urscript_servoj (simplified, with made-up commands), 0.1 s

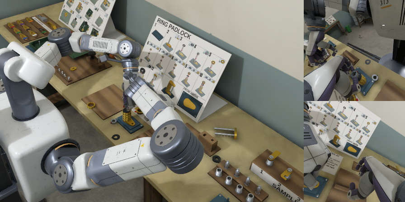R joints 144 46 -124 131 84 -64 95, 458 -140 108, 2 15 -99, 99 -14 0, 27, tips 16 17 107, 16 76 108, 7 43 74, -10 40 66, -22 40 60. L joints 97 29 -84 97 131 -76 -43, 421 -1 79, -16 3 -99, 39 92 -4, 10, tips 17 -29 106, 18 -63 108, 6 -44 67, -10 -41 60, -21 -40 54. Torso joints 514. Base. Camera -173 -817 952, 51 57 -64, 76 -65 1
right: servoj([2.5191, 0.7963, -2.1697, 2.2918, 1.4674, -1.1097, 1.6594])
right: rq_move(183)
right: set_thumb([0.016, 0.017, 0.107])
right: set_index([0.016, 0.076, 0.108])
right: set_middle([0.007, 0.043, 0.074])
right: set_ring([-0.010, 0.040, 0.066])
right: set_little([-0.022, 0.040, 0.060])
left: servoj([1.7006, 0.5013, -1.4725, 1.6911, 2.2824, -1.3194, -0.7524])
left: rq_move(229)
left: set_thumb([0.017, -0.029, 0.106])
left: set_index([0.018, -0.063, 0.108])
left: set_middle([0.006, -0.044, 0.067])
left: set_ring([-0.010, -0.041, 0.060])
left: set_little([-0.021, -0.040, 0.054])
set_torso([0.514])
set_base([0.000, 0.000, 0.0000])

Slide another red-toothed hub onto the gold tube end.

right: rq_move(182)
right: set_ring([-0.010, 0.040, 0.065])
right: set_little([-0.021, 0.040, 0.059])
left: servoj([1.6928, 0.5030, -1.4753, 1.6949, 2.2755, -1.3141, -0.7547])
left: rq_move(236)
left: set_thumb([0.017, -0.030, 0.105])
left: set_index([0.018, -0.060, 0.107])
set_base([0.000, 0.000, -0.0004])
